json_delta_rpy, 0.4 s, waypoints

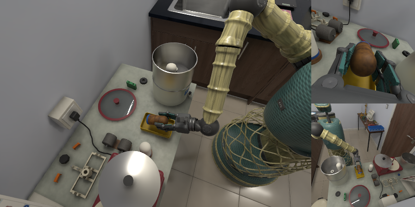R 785 114 89, 90 -21 -37, -23 -97 0, 50. Camera 784 465 805, 4 -53 -85, -100 -9 0

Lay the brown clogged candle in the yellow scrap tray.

{"arm": {"position": {"x": 0.3, "y": 0.6, "z": -30.2}, "rotation": {"roll": -0.1, "pitch": -0.1, "yaw": 0.0}, "grip": 0.36}}
